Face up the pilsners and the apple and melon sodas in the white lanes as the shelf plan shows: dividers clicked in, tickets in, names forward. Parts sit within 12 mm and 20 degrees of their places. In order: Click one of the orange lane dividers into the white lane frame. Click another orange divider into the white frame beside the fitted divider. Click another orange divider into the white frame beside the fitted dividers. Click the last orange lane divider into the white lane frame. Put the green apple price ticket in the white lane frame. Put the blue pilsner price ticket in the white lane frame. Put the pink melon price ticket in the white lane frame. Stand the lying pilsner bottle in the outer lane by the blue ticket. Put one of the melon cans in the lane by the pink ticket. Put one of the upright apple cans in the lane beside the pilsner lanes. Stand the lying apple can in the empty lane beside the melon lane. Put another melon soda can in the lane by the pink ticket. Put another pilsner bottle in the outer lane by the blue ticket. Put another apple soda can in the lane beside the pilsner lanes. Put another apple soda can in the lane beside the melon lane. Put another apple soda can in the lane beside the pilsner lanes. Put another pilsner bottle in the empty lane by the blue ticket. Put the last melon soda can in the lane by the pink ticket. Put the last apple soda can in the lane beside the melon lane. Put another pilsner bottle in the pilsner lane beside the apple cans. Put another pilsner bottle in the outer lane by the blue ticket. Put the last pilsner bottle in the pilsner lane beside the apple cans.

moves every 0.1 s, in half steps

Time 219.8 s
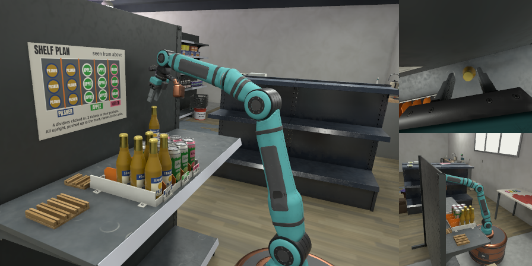C515 R437554603465592517543500590050

hold
hold
hold
R504522499
R506546499
R506572499
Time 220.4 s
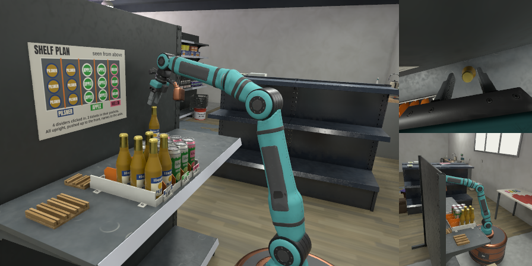C515 R438560603465592517543500590050

R507578497
R505572497
R505556497500498500492
R502532498
hold
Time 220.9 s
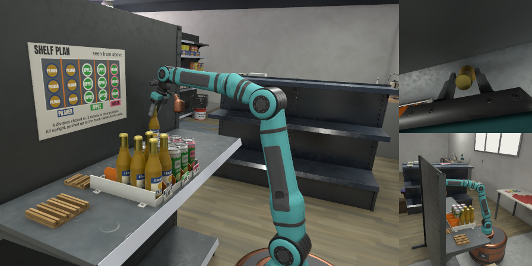C515 R438574603465592516542500591042

R500500498
R501498496500500500478
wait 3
R502498498500500500490
hold
R501494496
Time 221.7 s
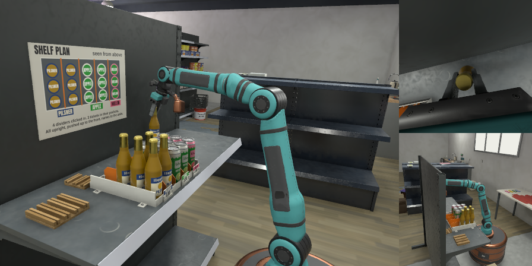C515 R438574603465592516542500591028

R502474492
R502450482500498500500
R502424451500490502500
R503412415502484502500
R501416384502478502500
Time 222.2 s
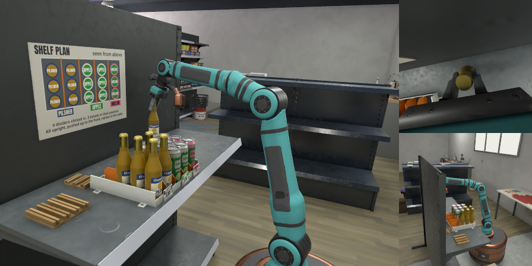C515 R438564596464592514538501593028

R502422368502474500500
R502434362500472500500
R502440360500470500500
R502442358500470502500
R503442356500470502500
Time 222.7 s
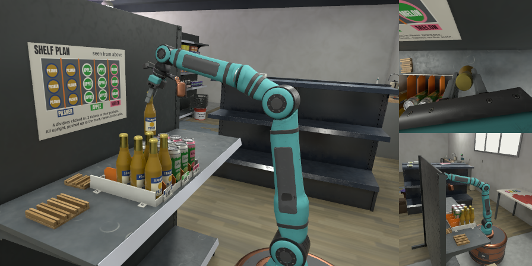C515 R439549566462592507517500599028

R503442356500472502500
R503442356500472500500
R502442358500470500500
R502442358500470500500
R503448356500470502500
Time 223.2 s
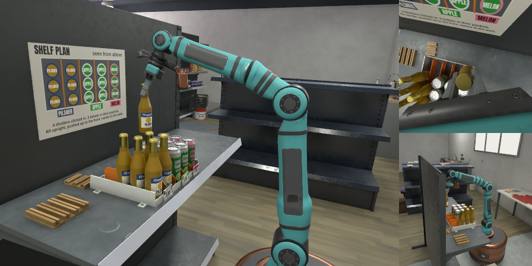C515 R439537533462592498494500600028

R503456354500470502500
R506472350500468502500
R506488350500468502500
R504502350500470500500
R505504354500470500500
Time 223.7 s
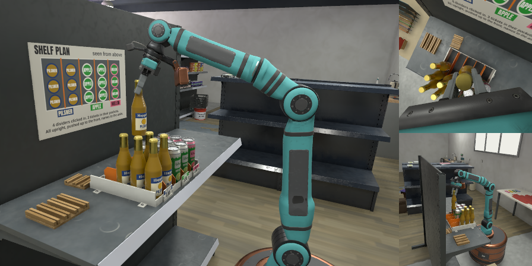C515 R440532499462592489471500596028

R504504372500474500500
R505500397500478500500
R505498438498486500500
hold
hold
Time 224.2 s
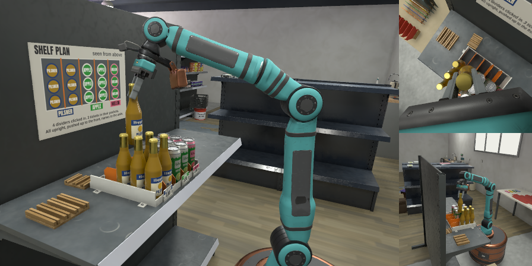C515 R441533479465592483457500590028

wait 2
R502494500
hold
R502506500
R504528501500502500500
R506556501
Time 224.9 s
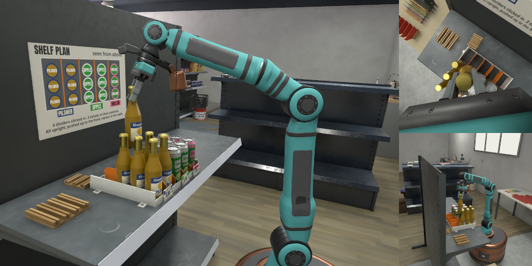C515 R440537479465592483458500591028

R508580500
R508598500
R510610500
R510612500
R508602500
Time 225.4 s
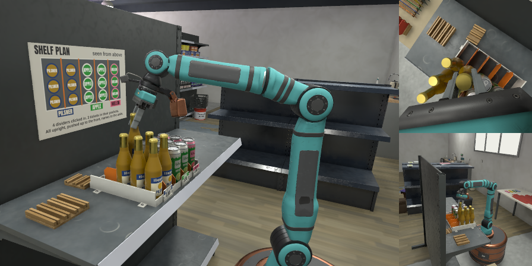C515 R441561479464592483458500591028

R508582500
R504562499500500498500
R504540501
R504522501
R504508501
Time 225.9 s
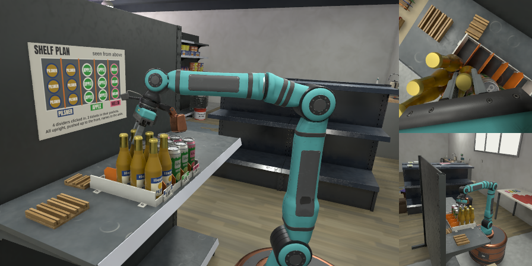C515 R442574478465592483458500591028

hold
hold
hold
R502500500500500498510
R502494498500500500507
R502466498
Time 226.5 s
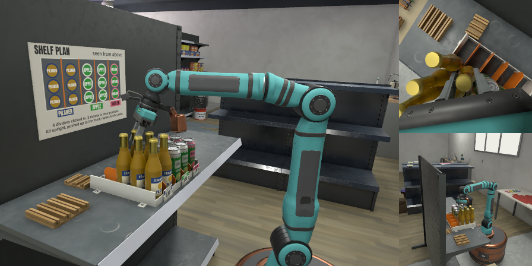C515 R442574478465592484458500591035

R504430499500500500500
R515394497501500496500
R532382492503500495500
R571396480507500487500
R612424470510500480515
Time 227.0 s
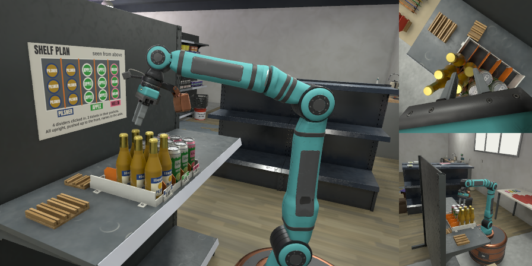C515 R447553477469594485458500591035

R641452461511500474500
R653470460512500472526
R655480460514500472500
R653482462513500474506
R638480465509500486500
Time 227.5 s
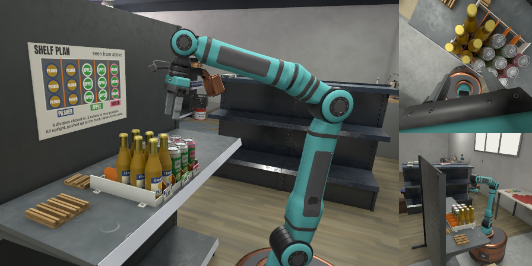C515 R480546468488599496459499591070

R614480470505500497500
R573486482501500504500
R537494491
hold
hold
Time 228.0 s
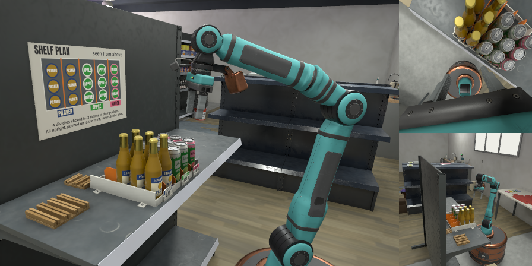C515 R495543464488599498459497591070

hold
hold
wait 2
R504498503
hold
hold
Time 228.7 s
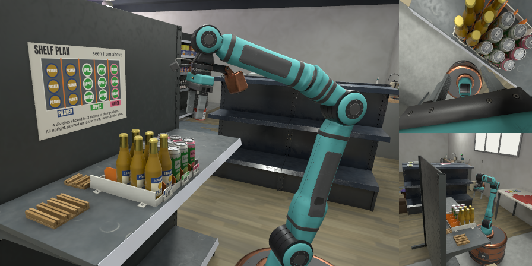C515 R495543465488599497459497591070

hold
hold
hold
hold
hold
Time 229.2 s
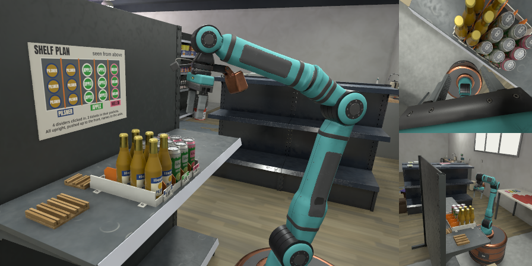C515 R495543465488599497459497591070

hold
hold
hold
hold
hold
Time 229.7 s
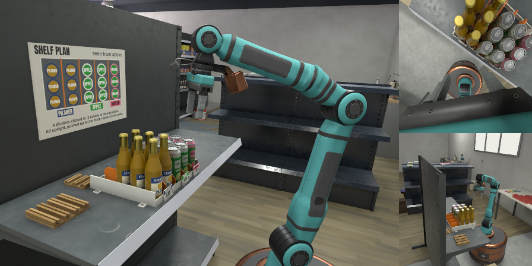C515 R495543465488599497459497591070

done
